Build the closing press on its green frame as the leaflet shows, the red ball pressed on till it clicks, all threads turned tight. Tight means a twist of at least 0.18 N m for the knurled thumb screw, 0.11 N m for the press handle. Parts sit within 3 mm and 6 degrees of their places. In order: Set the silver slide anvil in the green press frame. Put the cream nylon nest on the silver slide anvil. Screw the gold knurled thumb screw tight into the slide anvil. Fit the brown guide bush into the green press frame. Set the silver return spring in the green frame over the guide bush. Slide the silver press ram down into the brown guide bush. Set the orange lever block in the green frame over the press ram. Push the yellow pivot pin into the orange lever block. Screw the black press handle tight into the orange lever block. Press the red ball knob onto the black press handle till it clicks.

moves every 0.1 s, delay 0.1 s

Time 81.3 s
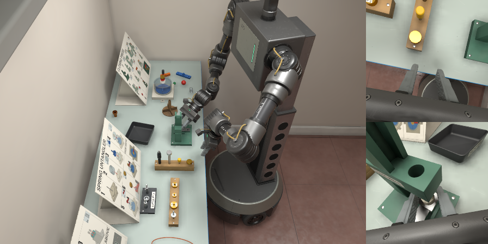C545 R498839580436557448437499578036e558795679 L530828528465594500501500600036e563747467

R504499503
R511498509
R517497514
R519496516
R517495519503500494500
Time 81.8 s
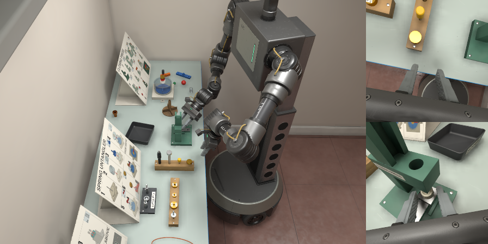C545 R501838583436557448437499577036e560795682 L530828528465594500501500600036e563747467

R513495525508500484500
R502490534511502481503
R489482544511506484500
R479474549508510490506
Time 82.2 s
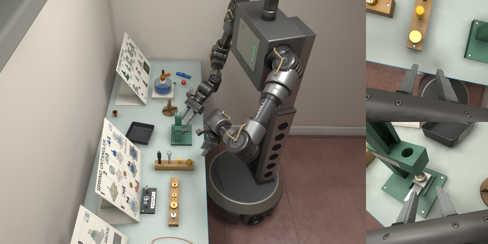C545 R506835593446571454438503578036e559792691 L530828528465594500501500600036e563747467

R473466550503512496500
R477470539501511500500e490485527
R488484521e478483520
Re467481514
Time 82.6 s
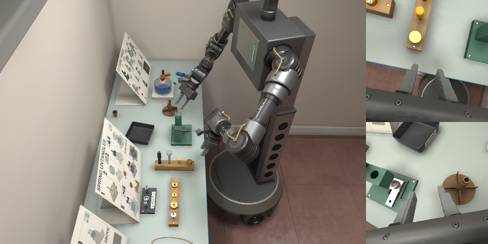C545 R498824611447578466449503586042e554786702 L530828528465594500501500600036e563747467

R498500500500500500500e462479511
Re463479508
Re464479506
Re466478503
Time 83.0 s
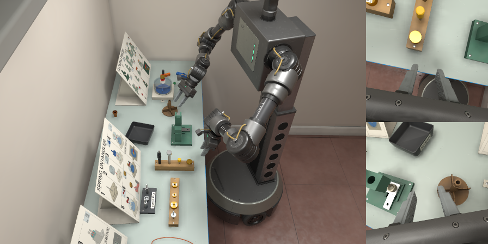C545 R496823612446577467451502587042e540778707 L530828528465594500501500600036e563747467

R502500500e467478501
Re467477499
R501501500500500499503e469478496
R499497504500501499500e477481500
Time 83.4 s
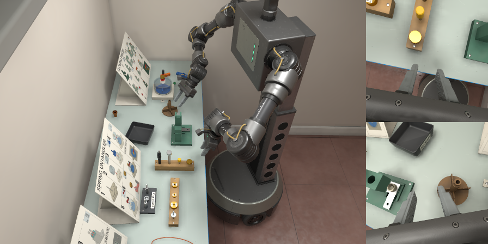C545 R496823613446577467451502587042e527770707 L530828528465594500501500600036e563747467

R496492509500503498500e489486505
R495488512500504498500e494489507
R493486514500505498500e493490503
R493487515500505498500e489490496
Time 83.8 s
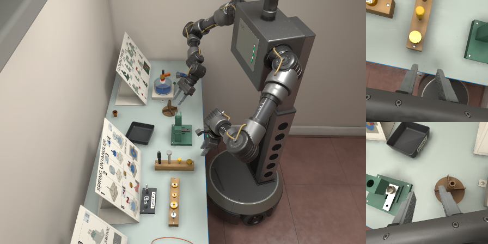C545 R495820615446578469454503589045e520763709 L530828528465594500501500600036e563747467

R493487515500505497500e481489489
R493488515501505496504e472485479
R492489516502506495500e464477471
R491489517503506494500e460465472
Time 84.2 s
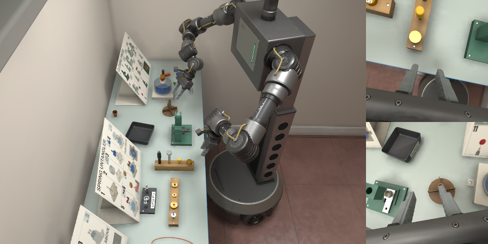C545 R492814621447580472460505591046e513758706 L530828528465594500501500600036e563747467

R490488518504507493500e460458479
R490488519504507492500e467454487
R492488518504506492500e477458493
R489484524505507491500e482454502
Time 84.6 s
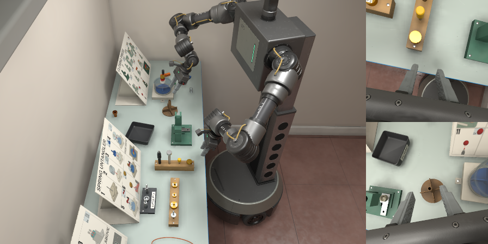C545 R489809628451585479469505595049e499743698 L530828528465594500501500600036e563747467

R484478534507509488500e486443511
R482476537507510488503e491442517
R484479531505508491500e497453517
R491488519e501471511
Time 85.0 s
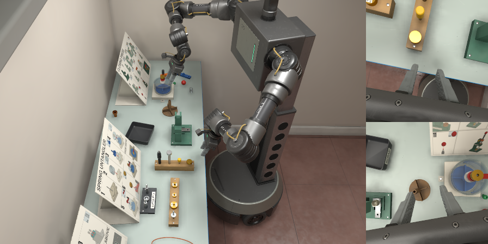C545 R483801640462592492480501598049e493723702 L530828528465594500501500600036e563747467

R496495509e502488505
R499498502
hold
hold
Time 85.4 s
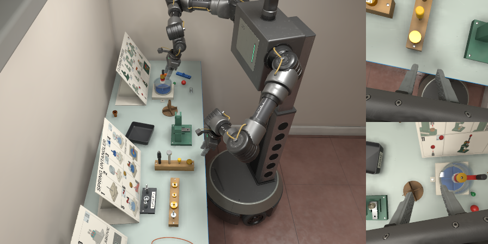C545 R481798645465594494483500599052e494715705 L530828528465594500501500600036e563747467

hold
hold
B500500505
B500500518
R500500499 B500500536
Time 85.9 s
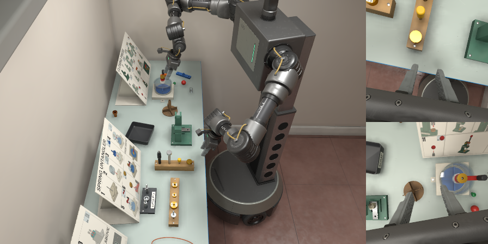C545 R480798644465594494482500598052e494715705 L530828528465594500500500600036e563747467

L501500498 B500500553
B500500562
R501500498 B500500565
R501500499 B500500559
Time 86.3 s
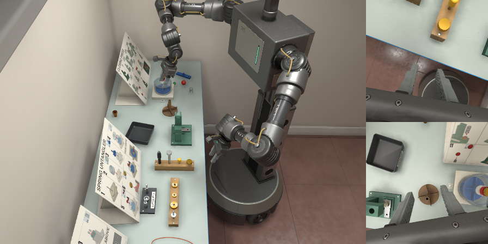C545 R475798623467594489468500595052e481715688 L543828516465594495485500599036e582747461

B500500548
B500500530
R499500502
R499500503500501500500 L499500502
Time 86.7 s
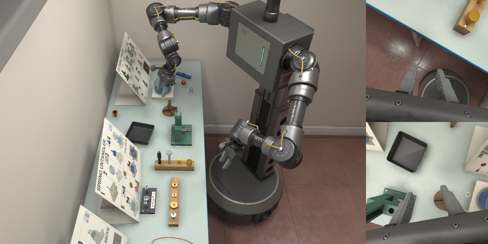C545 R474798606468594485456499590052e470716668 L554828508466594491473500596036e603747459

hold
L499500501
L500500499
hold
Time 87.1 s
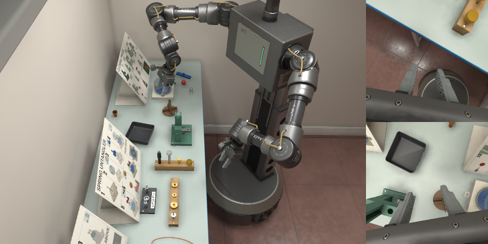C545 R474798607468594485457500590052e470715668 L554828509466594490473500596036e603747459

hold
hold
R501499489500498500500e496495489
R502498475499495500500e495489476
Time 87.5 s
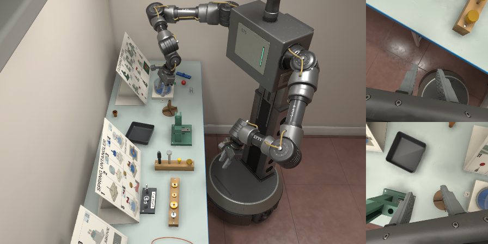C545 R474798607468594485457499590052e470715669 L554828509466594490473500596036e603747459

R503498456499491499500e494482459
R506500443499489499500e494488451
R510503434499487499500e497498445
R514506433498485500500
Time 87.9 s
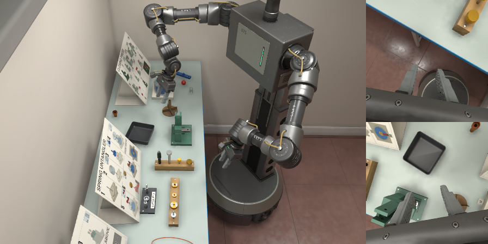C545 R476798589471594480446501584052e468710654 L554828509466594490473500596036e603747459

R519509434497483500500
R523511436497482501500
R529515438496480501500
R533518441495479502500
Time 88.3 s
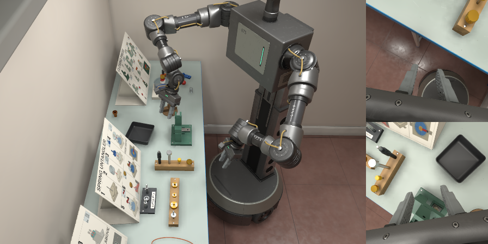C545 R483802563476593472428503570052e469715634 L554828509466594490473500596036e603747459

R538522447495478502500
R542525450494478503500
R543529455494478504500
R543533458494479505500
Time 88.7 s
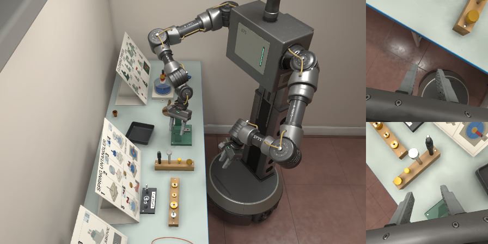C545 R498811541484590460411504545052e475725619 L554828509466594490473500596036e603747459

R538536462494481505500
R531538465494483504500
R518534473495488503500
R509526481497493502500
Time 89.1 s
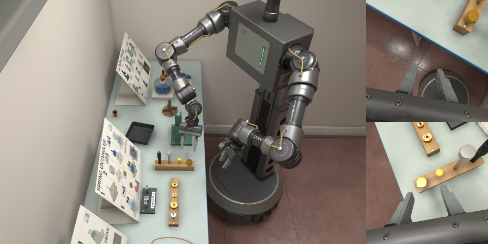C545 R513825526490586450402501521052e484738609 L554828509466594490473500596036e603747459

R503515491498497501500
R500506497
hold
hold
